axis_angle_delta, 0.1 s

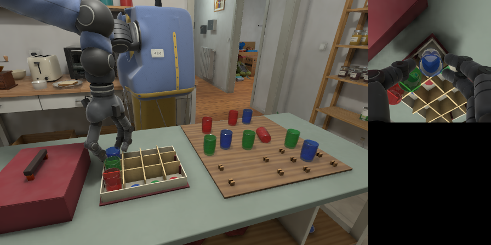R 645 -371 75, 1 -1 -100, -60 80 -1, 49, tips 0 -36 176, 15 35 178, -15 35 178. Base. Camera 1199 -388 404, -82 39 -42, 42 91 1

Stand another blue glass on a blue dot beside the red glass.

position: 0.0 0.1 0.5; gripper: 5.1; thumb: 0.0 -0.2 0.0; index: 0.0 0.3 0.0; middle: 0.0 0.3 0.0
base: 0.0 0.0 0.0
